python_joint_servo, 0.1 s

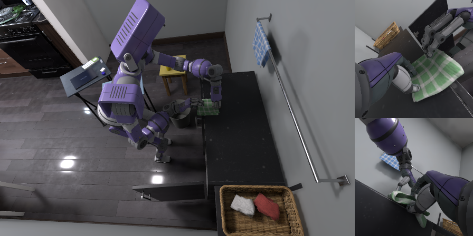R joints 21 12 -53 105 70 55 -77, 433 11 833, 93 0 -36, 36 -1 93, 41, tips 15 19 124, 21 75 125, 4 74 125, -12 75 122. L joints 74 21 -43 86 -110 81 130, 525 21 817, 6 0 -100, 0 100 0, 30, tips 15 -24 125, 21 -69 126, 4 -69 125, -13 -70 122. Torso joints 384. Base. Camera 439 -645 1750, -15 52 -84, 99 4 -15
right.servo_j([0.361, 0.210, -0.918, 1.824, 1.220, 0.968, -1.350])
right.gripper.move(0.041)
right.move_thumb(0.015, 0.019, 0.124)
right.move_index(0.021, 0.075, 0.125)
right.move_middle(0.004, 0.074, 0.125)
right.move_ring(-0.012, 0.075, 0.122)
left.servo_j([1.294, 0.372, -0.743, 1.506, -1.914, 1.407, 2.267])
left.gripper.move(0.030)
left.move_thumb(0.015, -0.024, 0.125)
left.move_index(0.021, -0.069, 0.126)
left.move_middle(0.004, -0.069, 0.125)
left.move_ring(-0.013, -0.070, 0.122)
torso.move(0.384)
base.move(0.000, 0.000, 0.000)

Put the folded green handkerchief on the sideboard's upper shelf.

right.gripper.move(0.033)
right.move_thumb(0.015, 0.023, 0.124)
right.move_index(0.021, 0.070, 0.125)
right.move_middle(0.004, 0.069, 0.125)
right.move_ring(-0.012, 0.070, 0.122)
left.servo_j([1.294, 0.372, -0.744, 1.504, -1.916, 1.406, 2.266])
left.gripper.move(0.031)
left.move_thumb(0.015, -0.023, 0.124)
left.move_index(0.020, -0.070, 0.125)
